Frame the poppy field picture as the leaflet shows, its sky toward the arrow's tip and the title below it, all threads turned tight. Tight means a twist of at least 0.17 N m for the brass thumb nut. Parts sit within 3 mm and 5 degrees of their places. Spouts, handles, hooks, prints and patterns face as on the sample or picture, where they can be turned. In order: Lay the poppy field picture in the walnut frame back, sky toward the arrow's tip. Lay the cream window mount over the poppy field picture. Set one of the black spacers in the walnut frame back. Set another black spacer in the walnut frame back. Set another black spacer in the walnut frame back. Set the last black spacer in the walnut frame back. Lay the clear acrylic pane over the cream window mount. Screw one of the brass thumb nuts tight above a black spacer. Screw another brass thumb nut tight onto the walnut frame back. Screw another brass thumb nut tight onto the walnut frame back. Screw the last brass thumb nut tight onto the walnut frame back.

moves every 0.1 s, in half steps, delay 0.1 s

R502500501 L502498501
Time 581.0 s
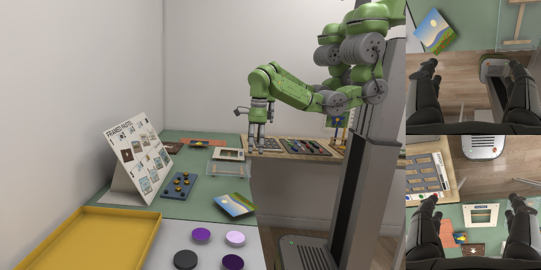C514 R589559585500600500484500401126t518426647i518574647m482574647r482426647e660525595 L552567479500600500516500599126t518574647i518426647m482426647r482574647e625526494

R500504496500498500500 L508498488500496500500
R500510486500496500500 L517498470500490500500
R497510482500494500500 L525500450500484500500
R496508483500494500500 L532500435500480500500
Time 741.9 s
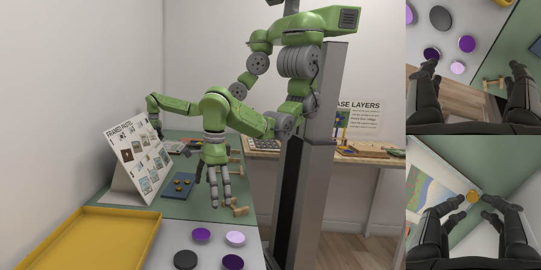C514 R430605595496600506417500445030t518477647i518522647m482522646r482478646e509547581 L509583414500600500467500595126t518574647i518426647m482426647r482574647e566544461

R500498500
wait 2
Rt500504499i500497500m500498500r500502500
Rt500506499i500495500m500495500r500504500
Rt500506500i500495500r500504500
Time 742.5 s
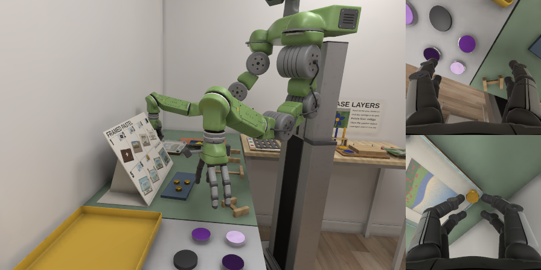C514 R430605595496600506420500440028t518478647i518522647m482522646r482478646e509547581 L509583414500600500467500595126t518574647i518426647m482426647r482574647e566544461

Rt500505500i500495500m500495500r500504500
Rt500499500i500499500m500496500r500504500
Rt500505498i500493497m500495498r500505498
Rt500514494i500480491m500483492r500517493
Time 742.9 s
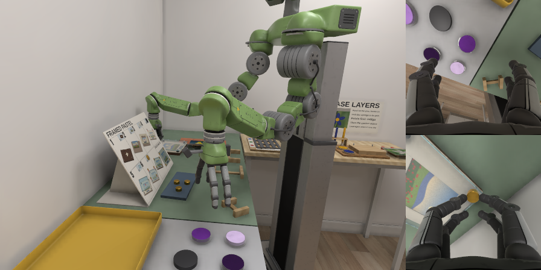C514 R430605595496600506420500440021t518481647i518518647m482516646r482483646e509547581 L509583414500600500467500595126t518574647i518426647m482426647r482574647e566544461

Rt500519492i500475488m500479489r500521490
Rt500513495i500485494m500490496r500510496
Rt500505499i500491497m500500501r500500501
Ri500490497m500499501r500501500
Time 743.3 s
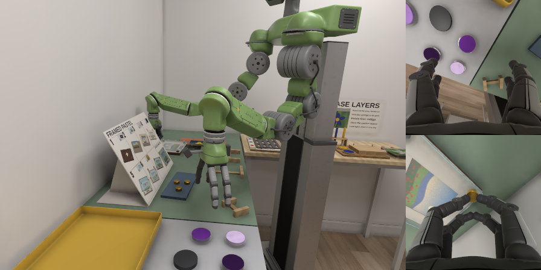C514 R430605595496600506420500440009t518487644i518513645m482505641r482494642e509547581 L509583414500600500467500595126t518574647i518426647m482426647r482574647e566544461

Rt500506498i500489496m500496499r500503499
Rt500507498i500487495m500495498r500505498
Rt500508497i500486494m500494497r500506497
R504508500t500509496i500485493m500493496r500507496
R504514500t500510496i500484493m500492496r500508496
R504516500i500482492m500491496r500509496
R504518500t500512495i500481491m500490495r500510495
R506518502500510500500i500480490m500489494r500511494
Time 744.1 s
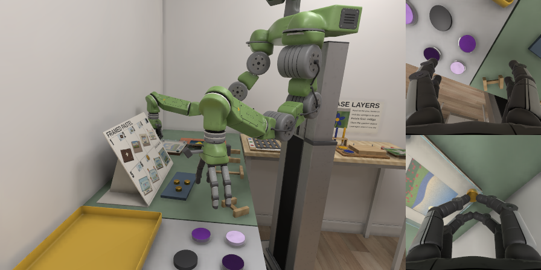C514 R430604595495600506420500440009t518487645i518513645m482505642r482493642e509547581 L509583414500600500467500595126t518574647i518426647m482426647r482574647e566544461

R508518503500522500500t500513494i500479490m500488494r500513494
R508518503501534498500t500514494i500478489m500487493r500514493
R509518504501538498500t501515493i500477488m500486492r500515492
R508518503500530500500t501516493i500476488m500485492r500516492
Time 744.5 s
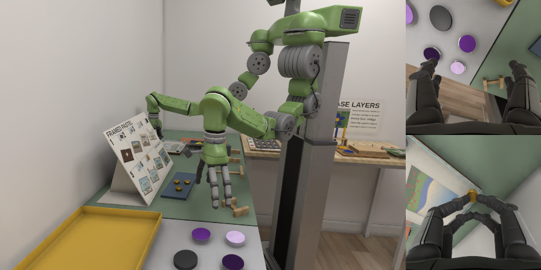C514 R430605595496600506413500451009t518487645i518512645m482505642r482494642e509547581 L509584414500600500467500595126t518574647i518426647m482426647r482574647e566544461

R508518503500518500500t501517492i500474487m500484491r500517491
Rt501518491i500473485m500483490r500518490
Rt501519491i500472485m500482490
Ri500471484m500481489r500519489
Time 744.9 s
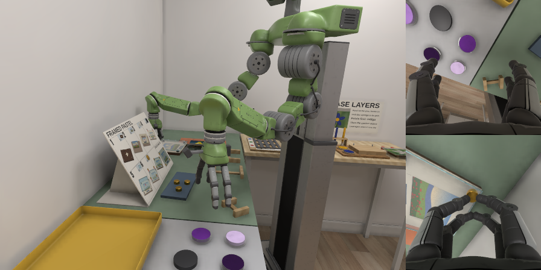C514 R431605595497600506407500464009t517487645i518512645m482505642r482494642e509547581 L509584414500600500467500595126t518574647i518426647m482426647r482574647e566544461

Rt501520490i500470483m500480488r500520488
R504518500502504501500t501521489i500469482m500479487r500521487
R506518502502514501500
R508518503501524498500
R509518501501534498500
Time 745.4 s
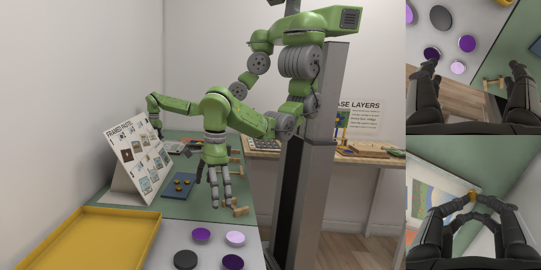C514 R431605596497600507405499469009t517487645i518512645m482504642r482494642e509547581 L509583414500600500467500595126t518574647i518426647m482426647r482574647e566544461

R511518502501538498500
R509518501500530500500
R509518501500518500500
hold
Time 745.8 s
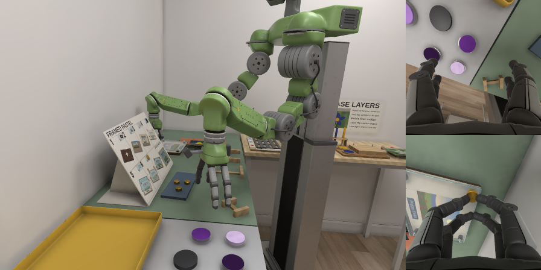C514 R432605596499600507401500488009t517487645i518512645m482504642r482494642e508547581 L509584414500600500467500595126t518574647i518426647m482426647r482574647e566544461

R504516500503504499500
hold
hold
R504512500
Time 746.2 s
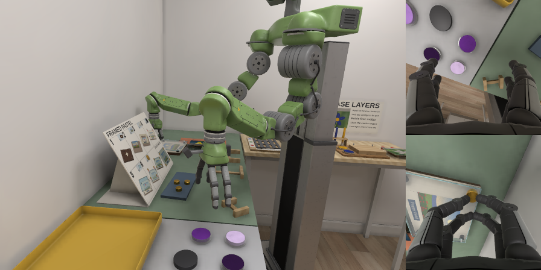C514 R432605596499600507400500491009t517487645i518512645m482504642r482494642e509547581 L509583414500600500467500595126t518574647i518426647m482426647r482574647e566544461

R504508500t501515493i500477488m500486493r500514493
R504504500t501501499i500495497m500504501r500497501
R504500500t501492501i500509501m500516504r500485504
Rt501490502i500511502m500517504r500484504
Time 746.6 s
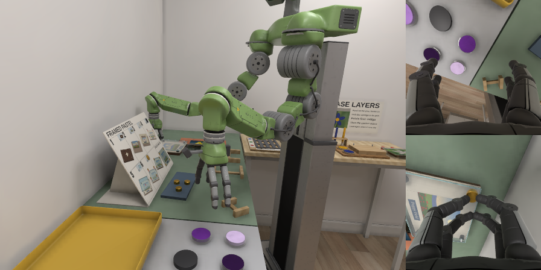C514 R432605596499600507400500491010t517487644i518512645m482506643r482493643e509547581 L509584414500600500467500595126t518574647i518426647m482426647r482574647e566544461

R506498499500502500500t501488503i500513503
Rt501491502i500506501
Rt501498501
R502496501t500502500i500499500
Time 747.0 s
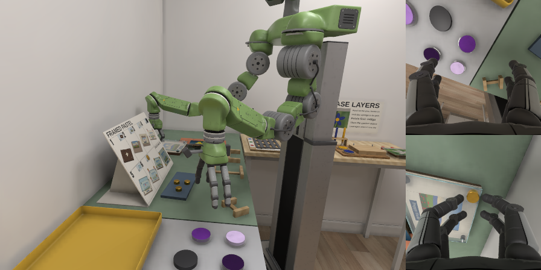C514 R433605596500600507400500492033t518475647i518523647m482521646r482478646e509548581 L509583414500600500467500595126t518574647i518426647m482426647r482574647e566544461

R503480499
R508460495500496500500t500500499i500501500m500503500r500498500
R531450475500482500500
R554454454498466499500
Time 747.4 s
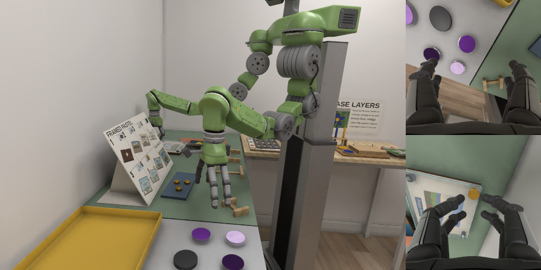C514 R433599595499600507401500489031t519477647i518523647m482523646r482477646e510547581 L509583414500600500467500595126t518574647i518426647m482426647r482574647e566544461

R574472436498454496500r500499500
R585488427498446496500
R589500421498444496500
R589500421498444496500
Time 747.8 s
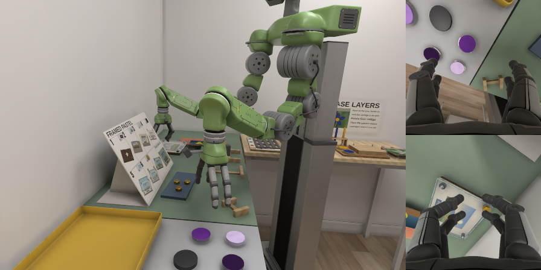C514 R449594582498600506410500457033t519476646i518524647m482525646r482476646e522553576 L509583414500600500467500595126t518574647i518426647m482426647r482574647e566544461

R584502421498442496500
R582502417498440496500
R576504411498438496500
R569504404497438498500
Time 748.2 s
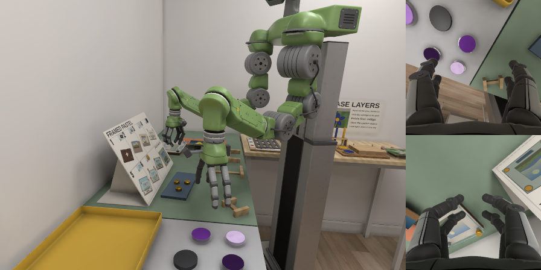C514 R466594565497600504434501425033t519476646i518524647m482525646r482476646e538558570 L509584414500600500467500595126t518574647i518426647m482426647r482574647e566544461

R556504398497436498500
R544504395497436498500
R533506390497436498500
R525508388497436501500
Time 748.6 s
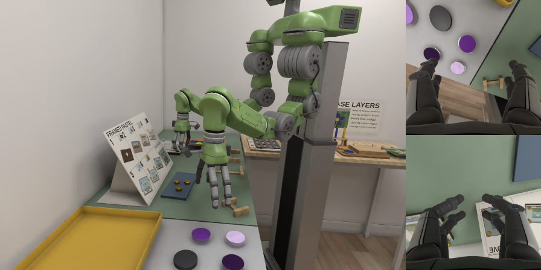C514 R476595544496600501474500403033t519476646i518524647m482525646r482476646e547558567 L509583414500600500467500595126t518574647i518426647m482426647r482574647e566544461

R513506387497438501500
R503506388497440501500
R493506386496442502500
R487508387496442502500
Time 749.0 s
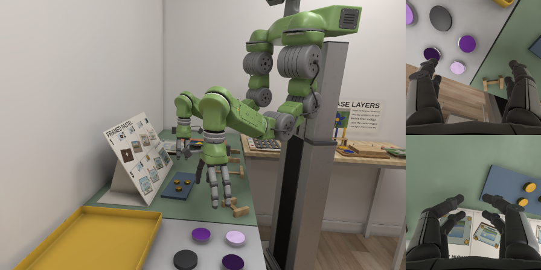C514 R478597520496600499518500402033t519476646i518524647m482525646r482476646e545558560 L509584414500600500467500595126t518574647i518426647m482426647r482574647e566544461

R484508388498444503500
R483506389498446503500
R485504398498448503500
R485504412495456504500
